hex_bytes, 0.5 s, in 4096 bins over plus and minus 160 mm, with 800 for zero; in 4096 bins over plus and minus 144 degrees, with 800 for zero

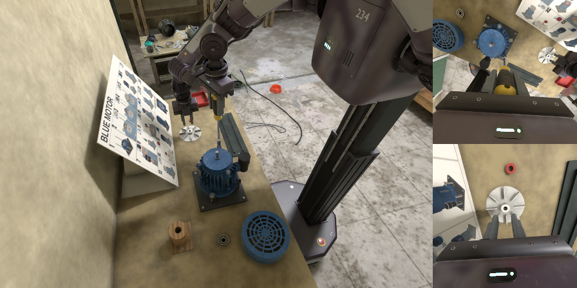R -158 737 794, 0 100 0, 97 0 23, 26. L -13 455 551, 0 100 1, -58 -1 82, 33. Base. Camera 821, -2 75 66, 100 3 0

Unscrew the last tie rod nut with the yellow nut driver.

800800800800800800C3D7F480985A8017FE876FFF800800800
